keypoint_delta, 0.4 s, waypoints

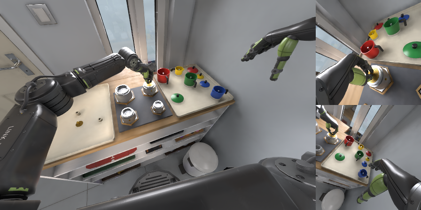R 334 188 320, 0 100 0, -20 0 98, 96, tips 15 -12 123, 21 106 124, 4 106 125, -13 107 122, -28 104 102. L -57 404 522, 3 100 3, -46 4 -89, 0, tips 15 -39 124, 25 -53 125, 6 -53 125, -10 -43 56, -22 -42 51. Base. Camera 501, 0 77 64, 100 0 0

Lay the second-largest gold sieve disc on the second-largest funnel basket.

R500500500 L500507500t500493498i499504499m500503499r500500500l500500500 B500500500
